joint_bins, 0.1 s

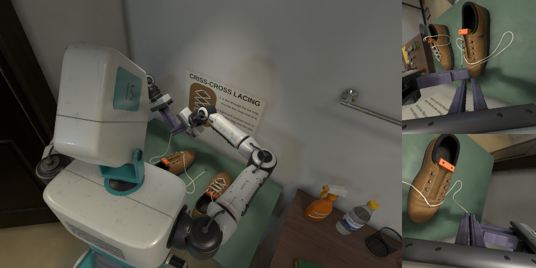R joints 95 21 -90 84 -71 55 67, 524 86 185, 9 63 -77, 11 76 64, 4. L joints 97 34 -95 67 -47 76 19, 556 95 187, -9 -63 -77, 11 76 -64, 14. Torso joints 300. Base. Camera -180 -269 924, 70 21 -68, 37 -92 9

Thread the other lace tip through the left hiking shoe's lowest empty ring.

128 129 128 129 128 128 128 1 130 129 127 128 128 131 133 29 128 128 128 128
